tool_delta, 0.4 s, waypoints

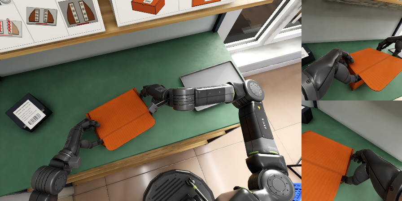R 8 715 288, -25 96 -15, -49 1 87, 67, tips 17 9 125, 21 91 126, 4 91 125, -13 91 122, -27 92 108. L -182 690 159, 59 73 34, 35 15 -93, 45, tips 14 -16 124, 21 -73 125, 5 -79 125, -12 -70 122, -27 -72 109. Base. Camera 1652, 3 92 39, 100 -3 0

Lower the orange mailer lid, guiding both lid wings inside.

R493503521501497500486t492506499i500507499m500500500r500500500l500501500 L493501507489499490485t501498500i500499500m498502500r500500500l500500500 B500500500
